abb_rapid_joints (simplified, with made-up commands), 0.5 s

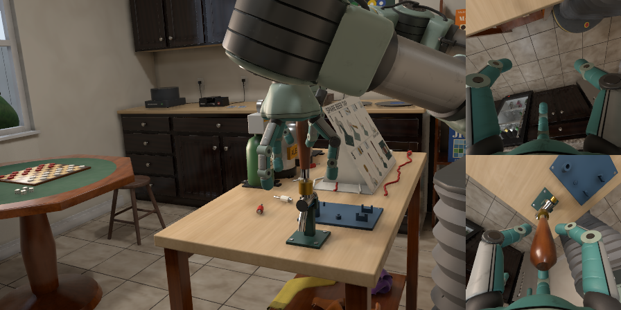R joints 115 -6 -98 68 -98 109 10, 481 112 243, 0 -1 -100, -88 -47 0, 45, tips 0 -30 146, 26 15 146, -26 15 147. L joints 135 63 -115 125 -103 113 -128, 357 314 229, -1 0 -100, -85 -52 0, 110, tips 0 63 146, 55 -32 147, -55 -32 147. Torso joints 357. Base. Camera -65 847 411, 71 -67 -21, -70 -71 -7
T_ROB_R: MoveAbsJ [115.1,-6.3,-98.1,68.3,-98.2,109.1,9.7], v10, fine, tool0;
T_ROB_R: g_MoveTo 44.6;
T_ROB_R: Set_thumb [0.0,-30.2,146.5];
T_ROB_R: Set_index [26.2,15.3,146.5];
T_ROB_R: Set_middle [-26.3,15.1,146.6];
T_ROB_L: MoveAbsJ [134.6,63.3,-114.7,125.1,-102.8,113.3,-128.0], v10, fine, tool0;
T_ROB_L: g_MoveTo 110.2;
T_ROB_L: Set_thumb [0.0,62.7,146.3];
T_ROB_L: Set_index [54.8,-31.6,146.8];
T_ROB_L: Set_middle [-54.8,-31.6,146.7];
Set_torso [356.6];
Set_base [0.0,0.0,0.0];

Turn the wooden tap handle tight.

T_ROB_R: MoveAbsJ [116.6,-6.4,-100.1,68.3,-95.4,107.4,-59.6], v20, fine, tool0;
T_ROB_R: g_MoveTo 44.8;
T_ROB_R: Set_thumb [0.0,-29.6,146.4];
T_ROB_R: Set_index [26.4,15.4,146.4];
T_ROB_R: Set_middle [-26.4,14.7,146.5];
T_ROB_L: MoveAbsJ [134.6,63.3,-114.8,125.1,-102.8,113.3,-128.0], v10, fine, tool0;
T_ROB_L: g_MoveTo 110.3;
T_ROB_L: Set_thumb [0.0,62.9,146.3];
T_ROB_L: Set_index [55.0,-31.5,146.5];
T_ROB_L: Set_middle [-55.0,-31.3,146.4];
